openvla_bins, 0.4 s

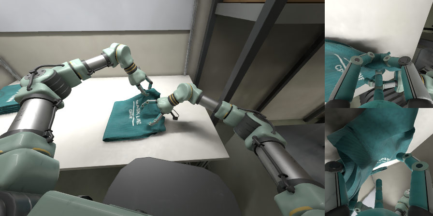R -73 40 591, -78 48 39, -47 -5 -88, 96, tips 0 -59 148, 47 27 149, -47 27 149. L -84 -88 631, 43 63 65, 76 -64 12, 2, tips 0 9 142, 7 2 141, -10 -6 142. Base. Camera 502, 0 -72 -70

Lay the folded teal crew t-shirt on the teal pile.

128 133 124 115 137 134 201 128 124 127 135 132 127 121 132 127 128 128 128 128 128 128 38 128 128 128 128 128 128 128 128 128 128 128 128
